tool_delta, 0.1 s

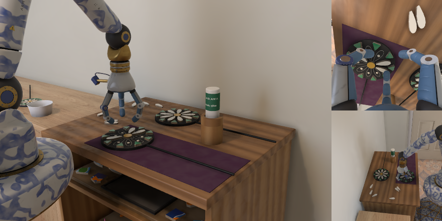R -145 340 984, -1 100 -1, 77 2 64, 63, tips 0 -40 142, 33 19 142, -35 20 142. Base. Camera 391, -1 31 95, 100 3 0

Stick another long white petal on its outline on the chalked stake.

R520486497502500471532t500484504i517510505m485509504 B500500500
